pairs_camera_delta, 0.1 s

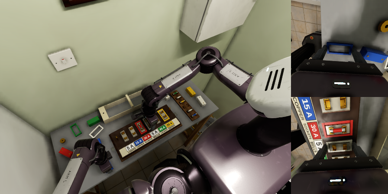R 18 152 911, -1 57 82, -51 -71 48, 81. L -209 355 809, -1 57 82, -56 -69 46, 81. Base. Camera 1734, 2 -57 -82

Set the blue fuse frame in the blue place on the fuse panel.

R: position x=+1 y=+0 z=+1 grip=+11 | L: position x=+0 y=+0 z=+0 grip=-4 | base forward=+0 left=+0 turn_left=+0.0
